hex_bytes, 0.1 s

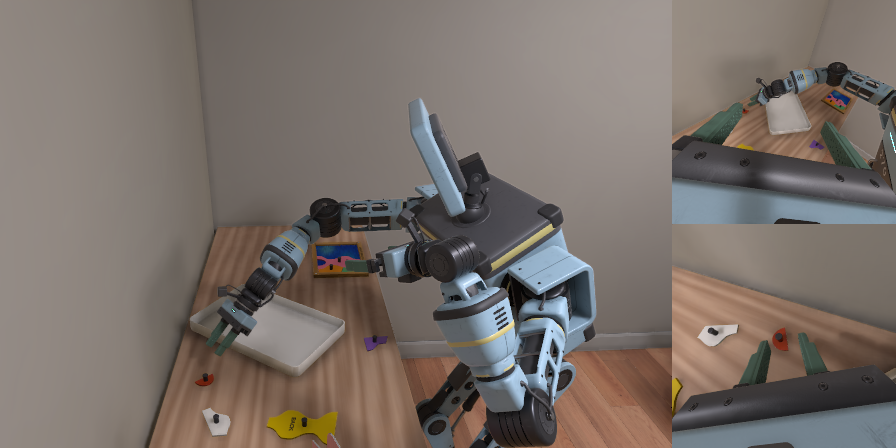R -319 893 1151, -57 67 -48, -64 0 77, 40. L 81 506 947, -60 38 70, 77 5 63, 110. Base. Camera 980, 0 41 91, 100 -1 0

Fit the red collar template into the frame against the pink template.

8117D98887F180C80AA39800800800800800800000800800800
